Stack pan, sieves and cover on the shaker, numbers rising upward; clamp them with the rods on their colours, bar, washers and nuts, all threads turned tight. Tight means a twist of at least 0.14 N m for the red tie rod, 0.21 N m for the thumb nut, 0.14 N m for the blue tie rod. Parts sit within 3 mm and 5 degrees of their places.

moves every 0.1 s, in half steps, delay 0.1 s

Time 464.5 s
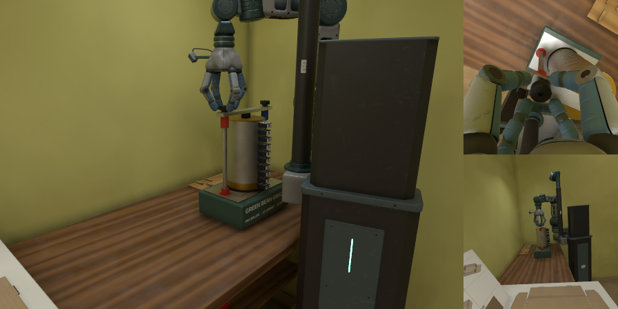C516 R492529490500600500588500548045t500468657i532500658m500532657r468500657e564463499

R511434498500498500500t500483500
R522418495500494500500
R535416494500490500500m500504500
R543426492501486498500
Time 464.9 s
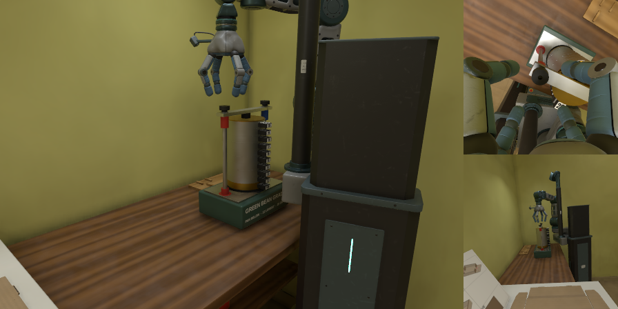C516 R494516489500600500587500549088t500446657i553500658m500553657r447500657e565463499

R542450494501488498500
R532474494501490498500
R518490497
R506498499498498499500
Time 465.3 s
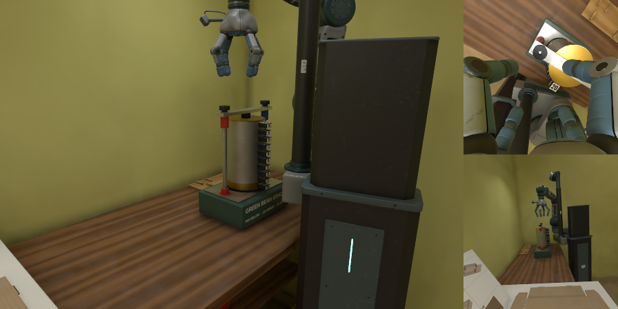C516 R503504488499600500582500557090t500445657i554500658m500554657r446500657e570464500

R500500500498500499500
hold
hold
hold
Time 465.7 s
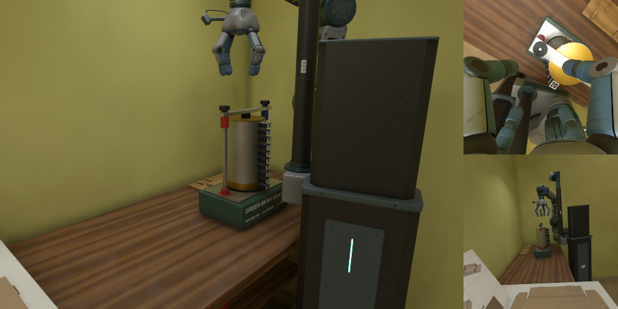C516 R503504488500600500582500557090t500445657i554500658m500554657r446500657e570464500

hold
hold
hold
hold
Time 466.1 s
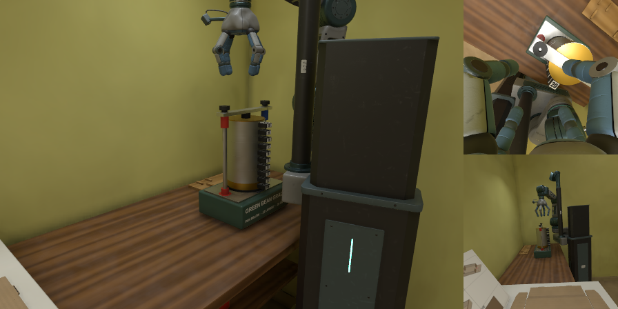C516 R503504488500600500582500557090t500445657i554500658m500554657r446500657e570464500

hold
hold
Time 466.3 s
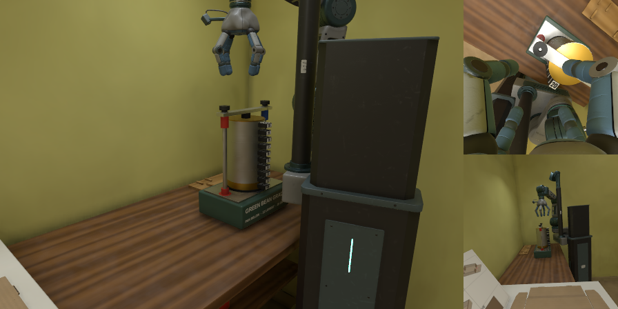C516 R503504488500600500582500557090t500445657i554500658m500554657r446500657e570464500

hold
hold
hold
hold
R500500500
done
